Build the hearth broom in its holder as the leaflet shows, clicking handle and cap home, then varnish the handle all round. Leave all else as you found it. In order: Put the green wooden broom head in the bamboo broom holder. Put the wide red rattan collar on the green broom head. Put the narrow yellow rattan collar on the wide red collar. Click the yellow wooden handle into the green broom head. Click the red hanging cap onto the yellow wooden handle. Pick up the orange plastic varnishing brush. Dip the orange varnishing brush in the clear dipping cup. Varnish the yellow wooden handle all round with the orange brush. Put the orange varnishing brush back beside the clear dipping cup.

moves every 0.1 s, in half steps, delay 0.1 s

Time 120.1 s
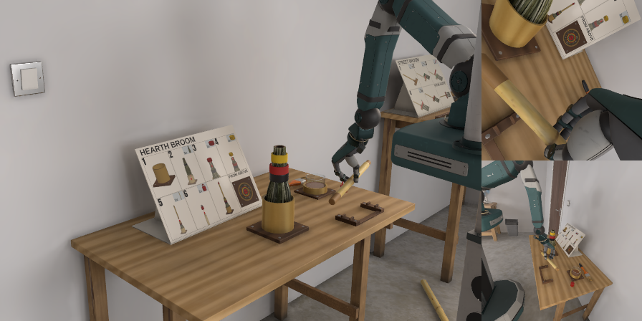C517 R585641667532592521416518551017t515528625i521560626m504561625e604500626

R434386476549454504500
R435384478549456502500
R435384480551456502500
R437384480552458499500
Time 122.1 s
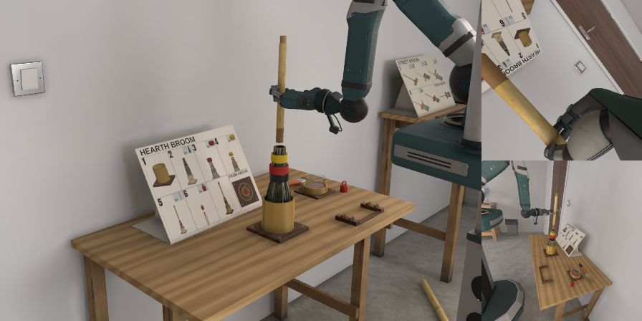C517 R529570640464486592407498464017t515528625i521560626m504561625e587486594

hold
R500504498
R500508498
R500512498502500500500
R500512498
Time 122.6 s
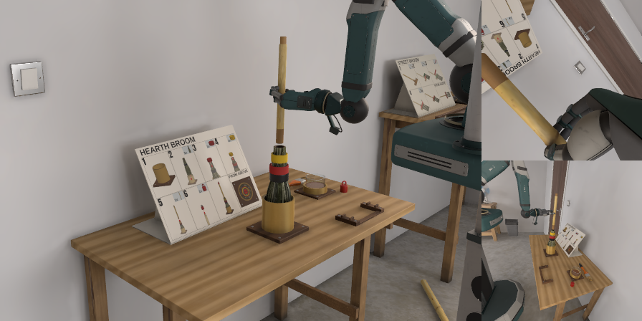C517 R529571640464486592407498464017t515528625i521560626m504561625e586487595

R500512498
R500510500
R500510500
R500510500
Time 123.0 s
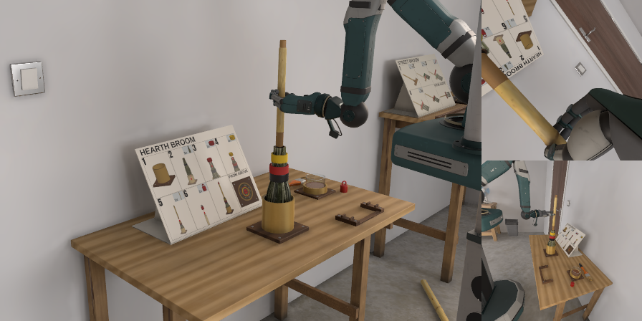C517 R529574639464485592407498463017t515528625i521560626m504561625e584490596

R500510500
R500510500
R500510500
R500508500500500498500
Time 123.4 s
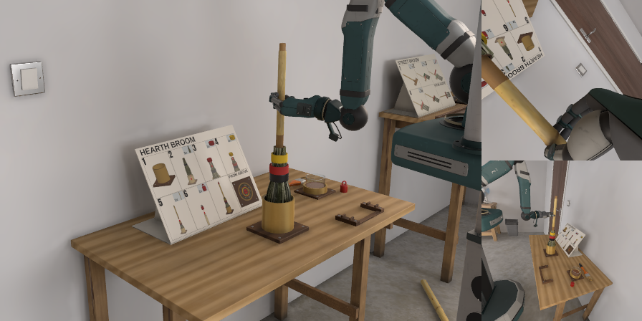C517 R529575640464485592407498463017t515528625i521560626m504561625e583491597

hold
hold
hold
R500508500t504528490i499482493m500492497
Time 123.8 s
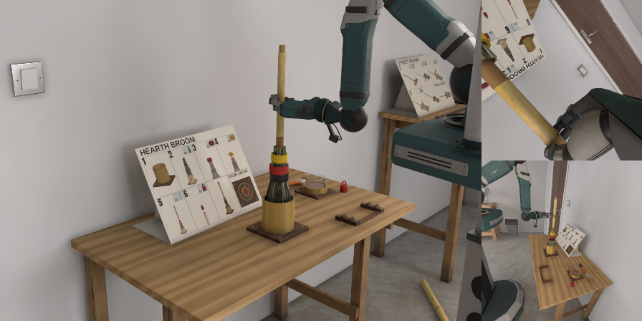C517 R529576639464486592407499463017t515528625i521560626m504561625e582492597

R502518500t504532487i499479491m500490496
R502526500t504533486i499478490
R500526500i498477490
R500526500m501489495
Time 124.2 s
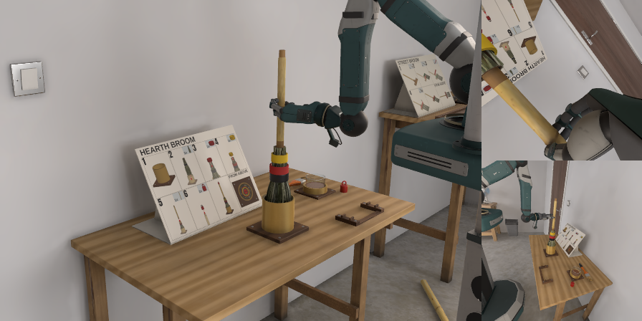C517 R529580639464486592407499463016t516529624i524559626m504561625e580495598

R500524500
R502522500
R500518500
R502520500t502534486m500491496
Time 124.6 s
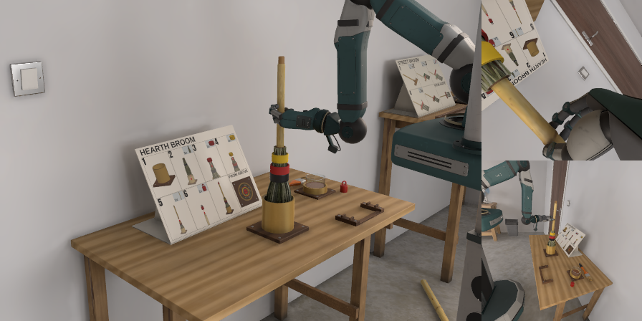C517 R529584639464485592407498463016t517528625i529558625m505559624e577500601

R502522502
R502522502
R502524500498500496500t505534486i490480491
R500528500
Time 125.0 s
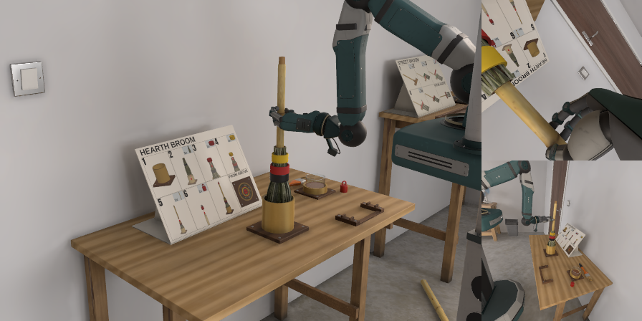C517 R529586639464484592407497463015t511529624i526559626m504559624e575502601

R500526502
R500516500i502477490m500490496
R502512500
R500504500
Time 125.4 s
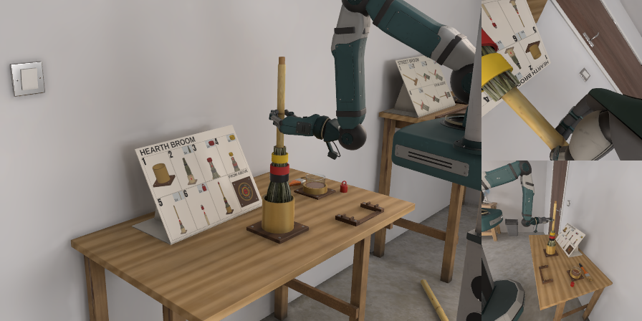C517 R529588639464485592407498463016t507529624i517560625m504560625e574504602

R502496500
R502490500t511533487
R502484502
R500478502
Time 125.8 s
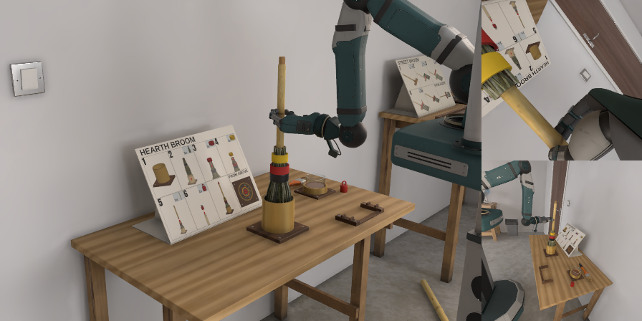C517 R529587639464486592407499463016t509529624i518559626m504560625e575502601

R500480500
R500488500
R500496500t508533487
R500498500
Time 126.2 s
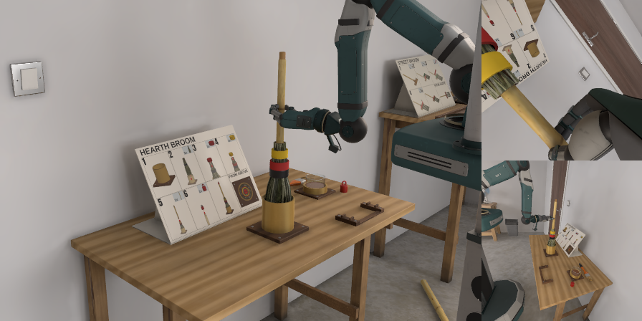C517 R529584640464486592407499463016t509529624i518559626m504560625e577499600

hold
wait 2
R500504500
R500510500
R500512500
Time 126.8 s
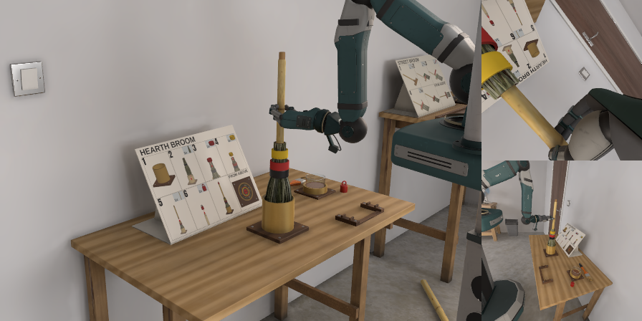C517 R529584639464486592407498463016t509529624i518559626m504560625e577499600

R500512500
R502512500
R502510500t507533487
R500506500
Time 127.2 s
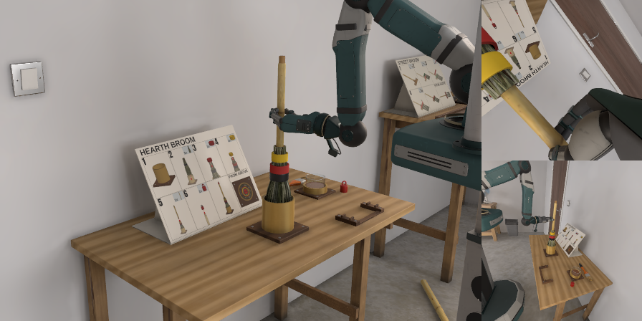C517 R529587639464486592407498463016t509529624i518559626m504560625e576502601

R500502500
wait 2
R502502500t505525492i502482493m501493497
R501502496t502509498i501494498m500497499
R503502494t500499500i499501500m500501500
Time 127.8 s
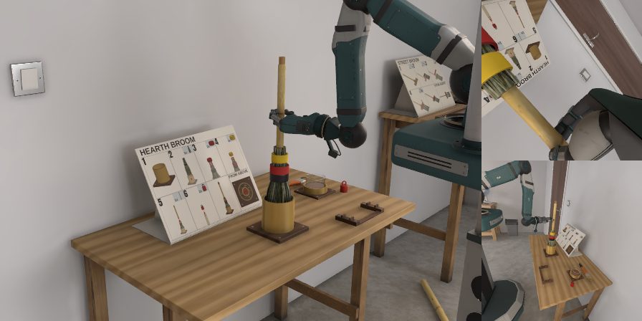C517 R529587639464486592407498463016t508529624i518560626m504560625e575502601

R505502489500498500500t500497500i499503500m499503500
R511500476500496500500t500496500i499505500m500505500
R517504460498494498500t504486500i500517499m500517500
R524522449487492494500t505477500i501527499m500527500
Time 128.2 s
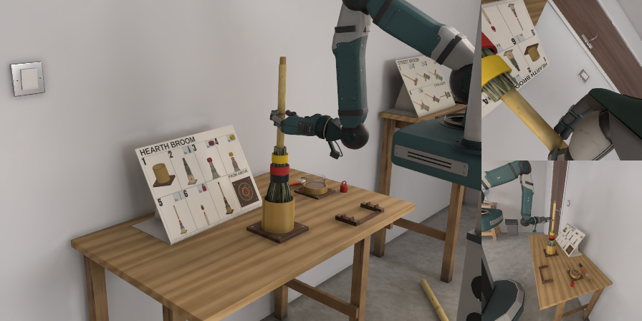C517 R530588637463486592407498462022t508526624i518563626m504563625e574503601

R525546444476490487500t505481500i503522499m500521500
R527572456461494477500t504490500i503512500
R528592468450500470500i502503500m500503500
R536598485444508471500
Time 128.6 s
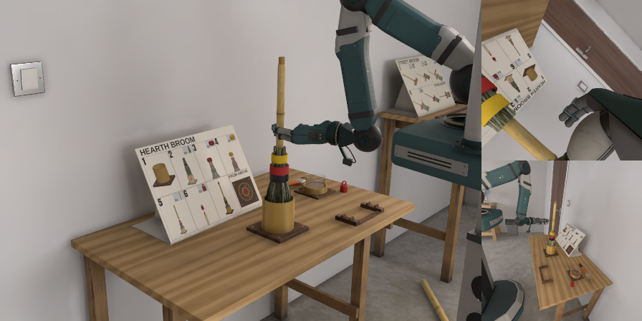C517 R536600626457510590410501457070t514504624i520589625m504588625e573502597

R546598498442516473500
R559588517443526477500
R571578533445536483500
R581562552451544492500
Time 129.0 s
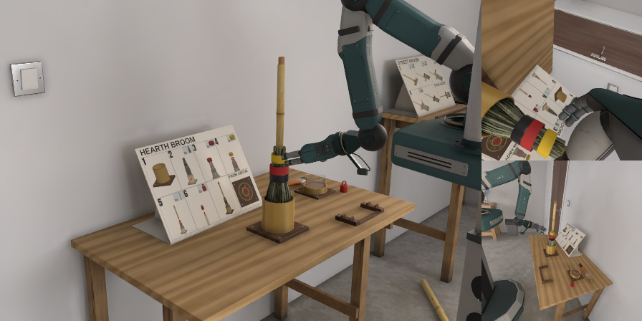C517 R545619626471546584406502466070t515504624i521589625m504589625e574503600

R585550568458550499500
R585540584462554505500
R580532595467558508500
R576526605469558512500
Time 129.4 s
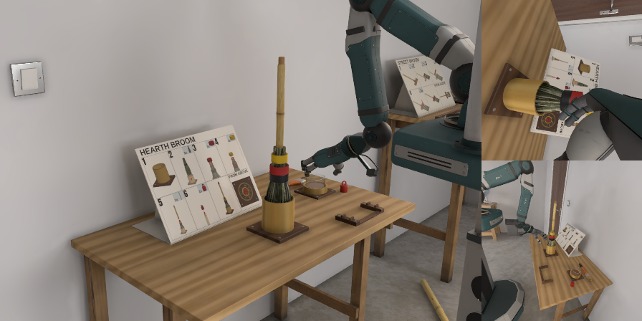C517 R563631638498571570400498500070t515504624i521589625m504589625e583504613

R571524614471558514500
R564524623472558516500
R559524630474558517500
R553522632474556519500
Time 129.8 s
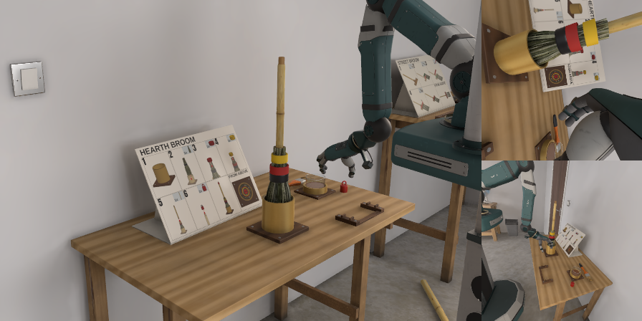C517 R577637659516585550409493541070t515504624i521589625m504589625e596504625

R547524635476554521500
R541524638478552521500
R540528638478550521500
R535528637480546521500
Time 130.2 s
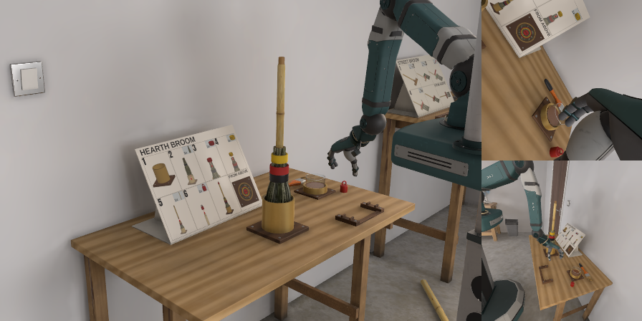C517 R586643685517595526433492574070t515504624i521589625m504589625e607509634

R533528631482544520500
R527528620484540520500
R523528606488534518500
R517528589492526513500
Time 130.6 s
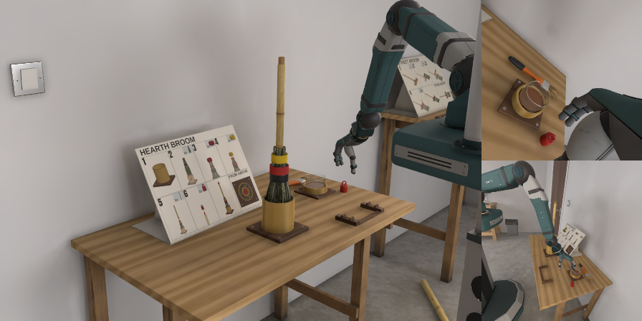C517 R593649710508599508461496592070t515504624i521589625m504589625e614520641

R513528573493520511500
R508528551495516507500
R506526533499510504500
R502516516500504502500
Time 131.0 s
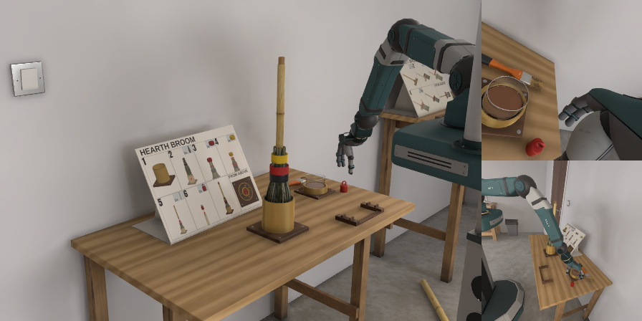C517 R595656725501600500476500597070t515504624i521589625m504589625e617533646

hold
hold
hold
R500518500t500505500i500494500m500495500
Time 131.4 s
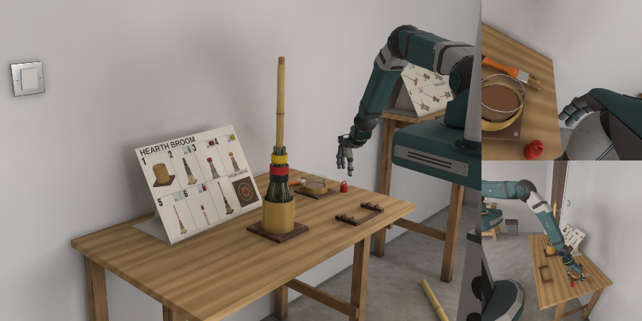C517 R595658727500600500478500598070t515504624i521589625m504589625e617536647

R498536500
R498552500t500505500i500494500m500495500
R498554500t500504500i500495500m500495500
R500552498t500504500i500495500m500495500
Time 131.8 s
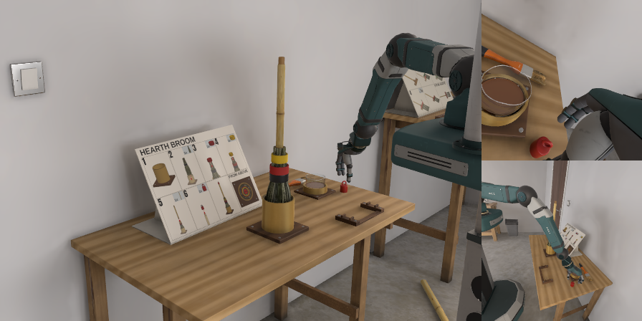C517 R595665727500600500478500598059t515509624i521583625m504584625e617542647

R500546498t500504500i500495500m500495500
R500536500t500504500i500495500m500495500
R500526500t500504500i500495500m500495500
R500514500t500504500i500495500m500495500
